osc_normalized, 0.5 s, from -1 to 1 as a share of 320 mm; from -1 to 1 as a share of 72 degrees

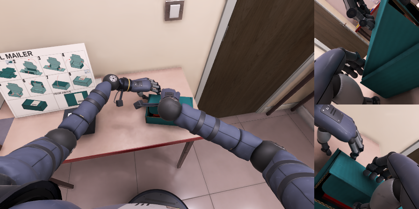R 517 34 106, 18 1 -98, 98 5 18, 54, tips 15 12 124, 21 80 126, 4 80 125, -13 81 121, -27 83 109. L 611 111 44, 26 -37 -89, -20 88 -42, 51, tips 15 -14 125, 21 -80 125, 4 -80 125, -12 -81 122, -27 -83 109. Base. Head 9 54. Camera 121 11 662, 58 9 -81, 15 -99 0

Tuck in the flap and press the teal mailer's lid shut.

[-0.037, -0.001, -0.037, 0.005, -0.144, -0.005, 0.27, 0.001, 0.003, 0.002, 0.000, 0.000, 0.000, 0.000, 0.000, 0.000, 0.000, 0.000, 0.000, 0.000, 0.000, 0.000, 0.000, 0.000, 0.000, 0.000, 0.000, 0.000, -0.08, 0.000, 0.000, 0.000, 0.000, -0.002, 0.003, 0.000, 0.000, 0.000, 0.000, 0.000, 0.000, 0.000, 0.000, 0.000, 0.000, 0.000, 0.000, 0.000, 0.000]
